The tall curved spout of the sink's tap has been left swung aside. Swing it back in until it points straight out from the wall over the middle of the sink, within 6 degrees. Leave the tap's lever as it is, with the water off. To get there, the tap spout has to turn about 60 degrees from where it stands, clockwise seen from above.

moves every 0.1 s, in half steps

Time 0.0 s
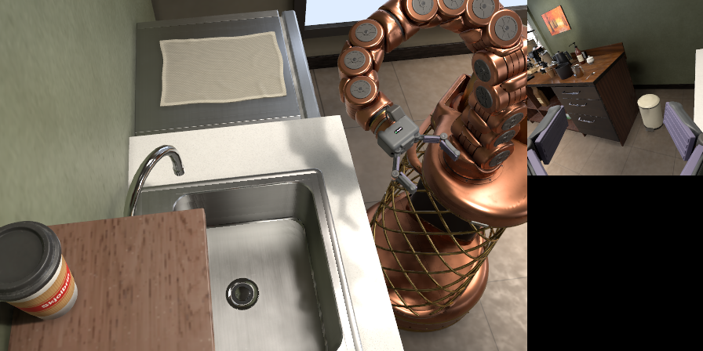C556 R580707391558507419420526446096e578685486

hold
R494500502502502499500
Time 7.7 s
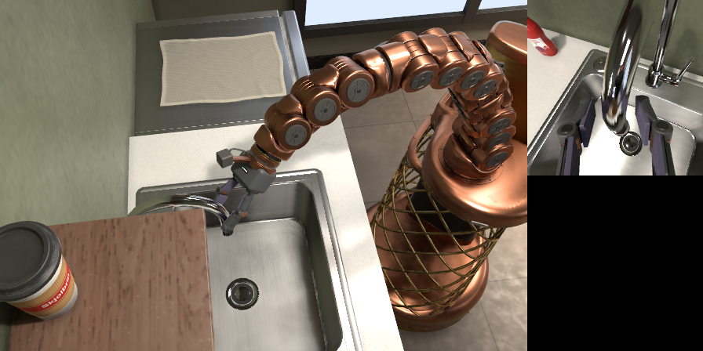C556 R475724378442564450443512581043e566675434

R511494507500500500540
R522486516500500500540
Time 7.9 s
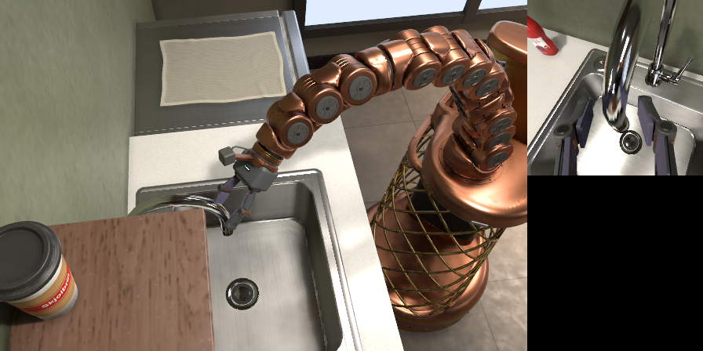C556 R477723379442564450443512581052e567674435

R535478529500500500540
R548470539500500500540
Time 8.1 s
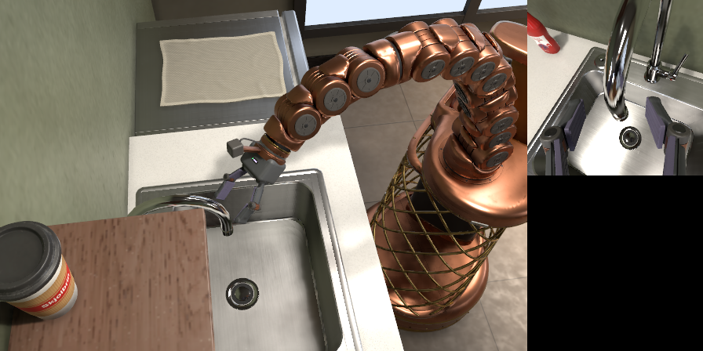C556 R481721383442564449443512581069e571672437

R561468545
R568470547
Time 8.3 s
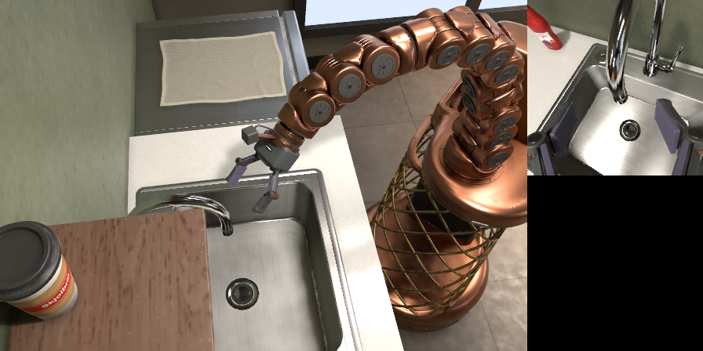C556 R488717388442564449443513581086e578667442

R569472549
R565476546
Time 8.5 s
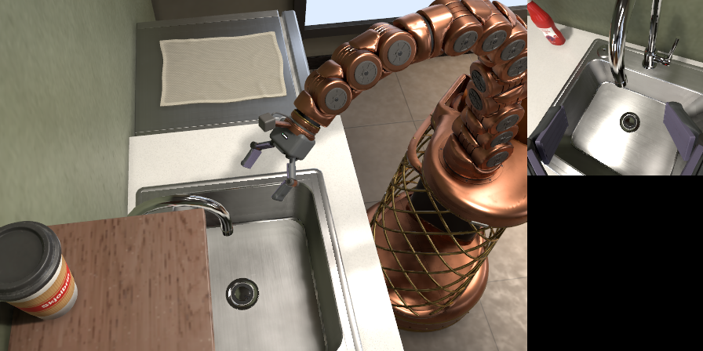C556 R496715393442563449443513581096e585664446

R560480542
R548488531
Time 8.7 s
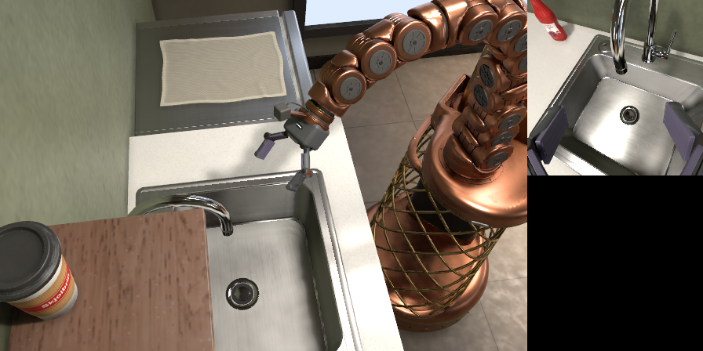C556 R502713397442564449443513581096e592661450

R530490522
R516498512
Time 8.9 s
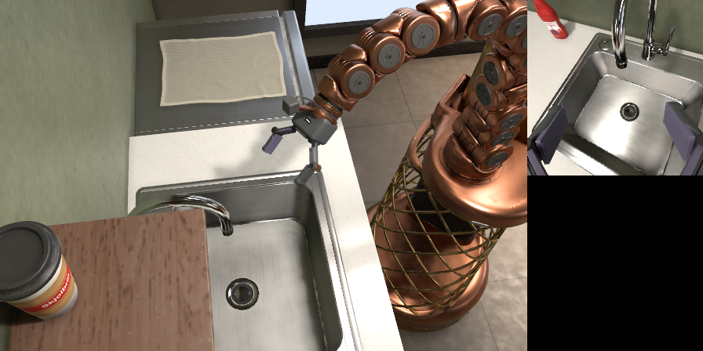C556 R505712399442564449443512581096e596659452

hold
hold
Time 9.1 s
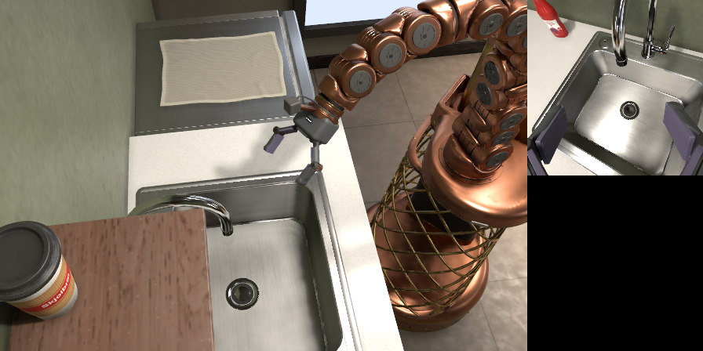C556 R506712399442564449443512581096e597659453

hold
hold
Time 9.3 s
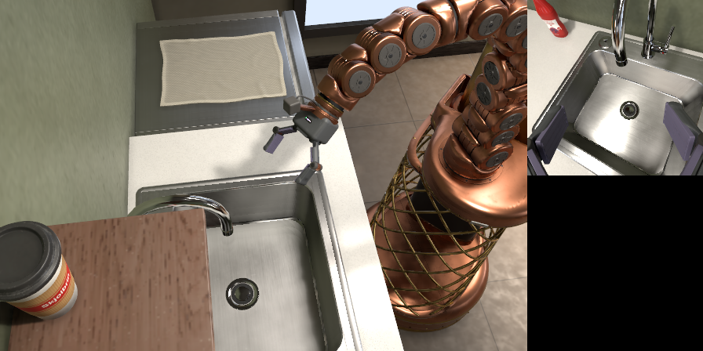C556 R506712399442564449443512581096e597659453

hold
hold
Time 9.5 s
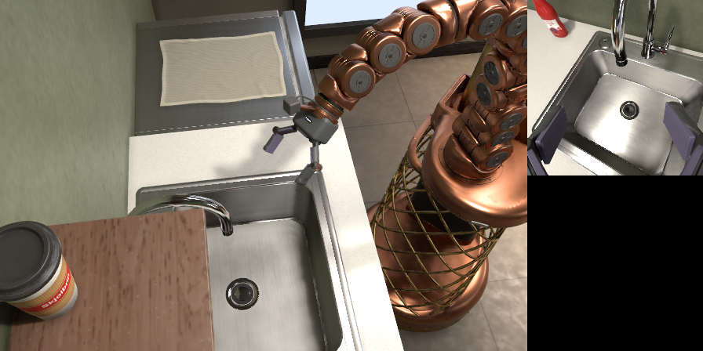C556 R506712399442564449443512581096e597659452

hold
hold
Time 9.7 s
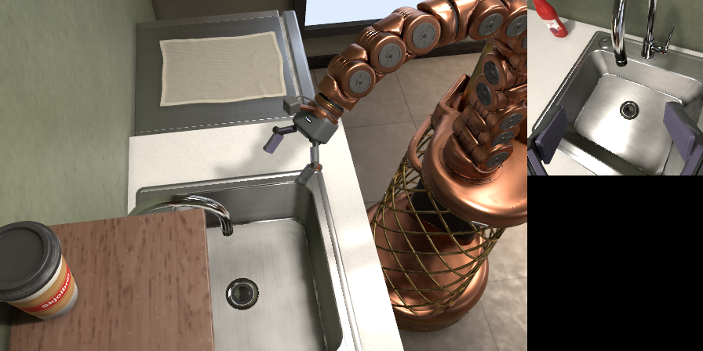C556 R506712399442564450443512581096e597659452

hold
hold
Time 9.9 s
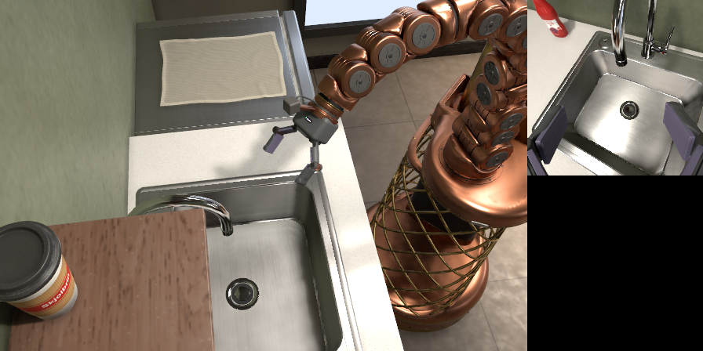C556 R506712399442564450443512581096e597659452

done
